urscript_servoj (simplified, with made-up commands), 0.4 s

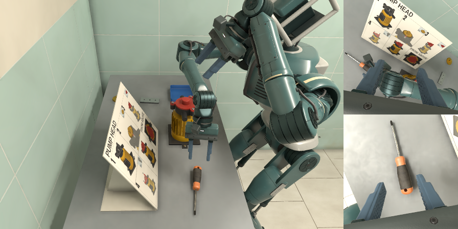R joints 94 -5 -98 86 -91 64 22, 391 182 122, 9 31 -95, 94 -34 -2, 52. L joints 112 41 -54 112 -85 111 83, 399 152 459, 56 -15 -82, 10 -96 25, 55. Torso joints 323. Base. Camera 644 824 808, -18 -78 -59, -98 20 3
right: servoj([1.6430, -0.0906, -1.7040, 1.5039, -1.5934, 1.1207, 0.3892])
right: rq_move(133)
left: servoj([1.9622, 0.7133, -0.9429, 1.9473, -1.4783, 1.9391, 1.4440])
left: rq_move(126)
set_torso([0.323])
set_base([0.000, 0.000, 0.0000])

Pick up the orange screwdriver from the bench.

right: servoj([1.6188, -0.1066, -1.7187, 1.4792, -1.6098, 1.1077, 0.3815])
